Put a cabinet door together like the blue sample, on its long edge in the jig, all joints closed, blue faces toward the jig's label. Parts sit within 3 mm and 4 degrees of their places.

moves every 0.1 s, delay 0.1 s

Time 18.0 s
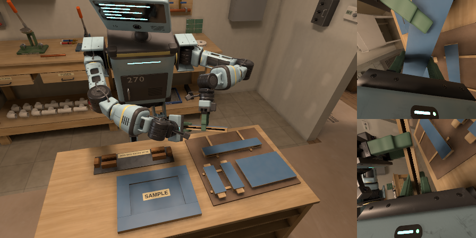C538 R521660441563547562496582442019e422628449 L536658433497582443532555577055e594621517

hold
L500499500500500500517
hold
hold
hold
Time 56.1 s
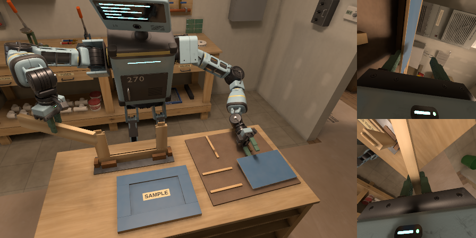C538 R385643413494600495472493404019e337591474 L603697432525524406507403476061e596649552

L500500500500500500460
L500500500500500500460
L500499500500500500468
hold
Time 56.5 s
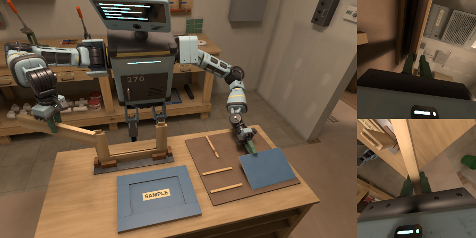C538 R385643413494600495472493404019e337591474 L603697432525525406507403476007e596649552

hold
L500496500
L500490500
L500479500
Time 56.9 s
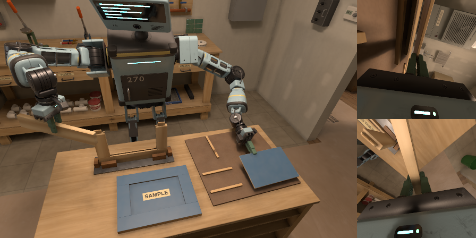C538 R385643413494600495472493404019e337591474 L603696432525525406507403476006e596647552

L500468500
L498465500499502499500
L495472499500504497500
L494481498500504497500
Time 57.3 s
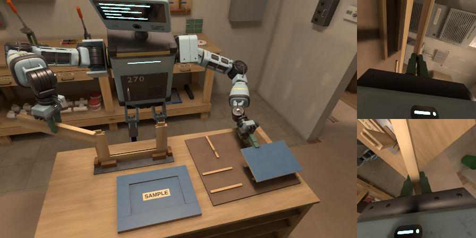C538 R385643413494600495472493404019e337591474 L602683432523525406505403476006e599639554

L495487498499503497500
L498492499499502498500
L499496500
hold
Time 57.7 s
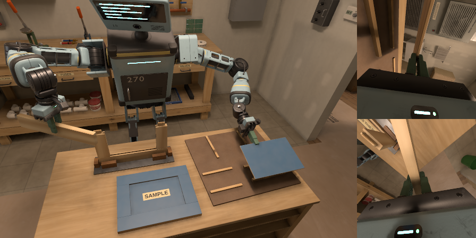C538 R385643413494600495472493404019e337591474 L601679431520524405502403476006e600637554

hold
L500499500
L498498499500501499500
L496496499500503497500
L492494498500505496500
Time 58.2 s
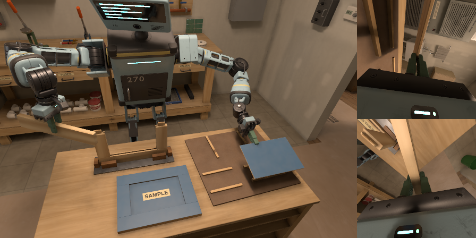C538 R385643413494600495472493404019e337591474 L600679431519524405500403475006e600636554

L489492496500508494500
L485490495501511492500
L482489495501513490500
L479488494501514489500
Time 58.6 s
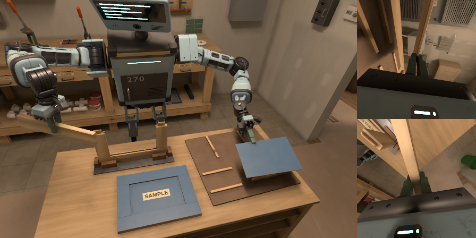C538 R385643413494600495472493404019e337591474 L594675429506524403485404475006e600634554

L478489494501515489500
L479488494501515489500
L479489494502515489500
L480488494502514489500
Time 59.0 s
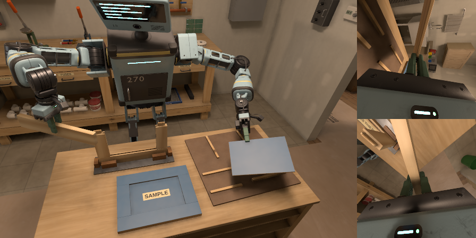C538 R385643413494600495472493404019e337591474 L584670427488527405464409479006e601631552

L482489495501512490500
L484490496500511492500
L484490496500511492500
L484490496501512492500
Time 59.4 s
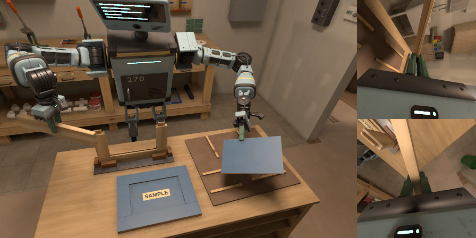C538 R385643413494600495472493404019e337591474 L578667425476531408450415484006e602626549

L483489495501512491500
L481489495501513490500
L479488495501514489500e499488487
L479486494501514488500
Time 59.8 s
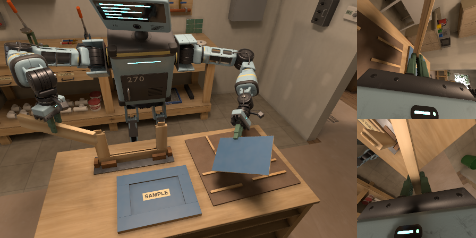C538 R385643413494600495472493404019e337591474 L569662423462538416435424495006e602617542

L478484492501514488500
L477481489500513487500
L476479487500512486500
L476477486500512486500
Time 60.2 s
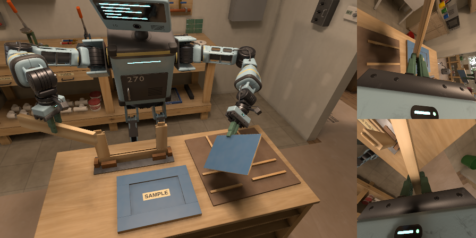C538 R385643413494600495472493404019e337591474 L559655419454548425421439509006e600610533

L476477486500512486500
L477478487499512486500
L477478486499511486500
L477478486500511486500
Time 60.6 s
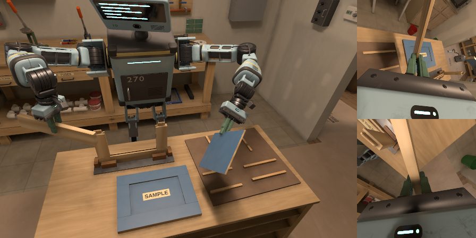C538 R385643413494600495472493404019e337591474 L549645413453559434413457524006e595601523

L477478486500512486500
L477478486499512486500
L477478486499512486500
L477478486500511486500
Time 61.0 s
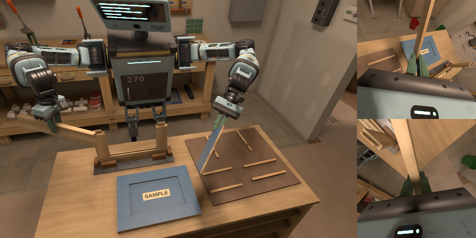C538 R385643413494600495472493404019e337591474 L539636407456569442411477540006e588593512

L477478486500511486500e475478475
L477478487500512486500
L476479490500512486500
L472481498501512487500
